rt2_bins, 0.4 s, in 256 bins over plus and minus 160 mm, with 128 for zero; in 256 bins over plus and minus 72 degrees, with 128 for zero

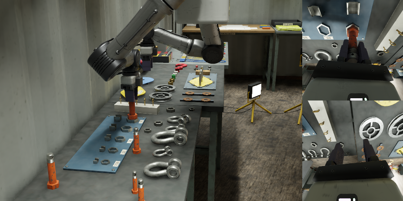R 260 -363 190, 0 0 -100, 0 -100 0, 54. L 291 -92 116, 0 -1 -100, -21 -98 1, 24. Base. Camera -12 1426 597, 14 -94 -31, -99 -14 -2

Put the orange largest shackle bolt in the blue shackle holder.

0 128 128 128 128 128 128 108 129 129 119 128 128 128 254 128 128 128
